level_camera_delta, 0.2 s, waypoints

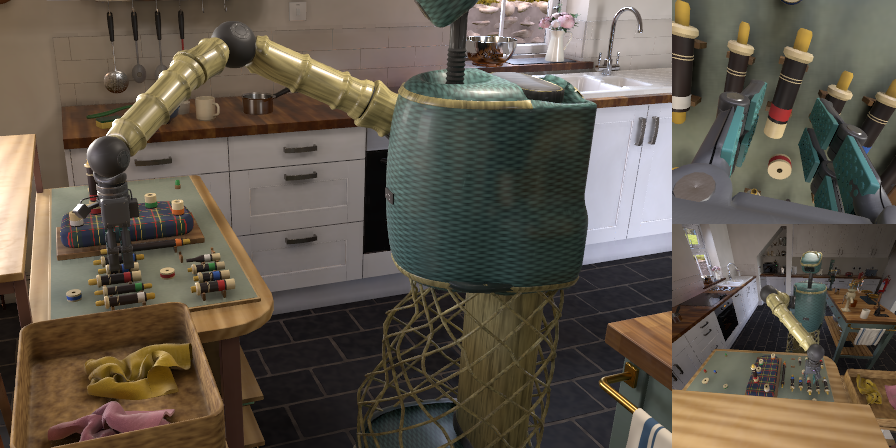R -472 656 1466, 1 100 0, -34 0 94, 43. Base. Camera 741, 0 36 93, 100 -1 0

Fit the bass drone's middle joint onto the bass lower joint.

R500522499500500500500 B500500500
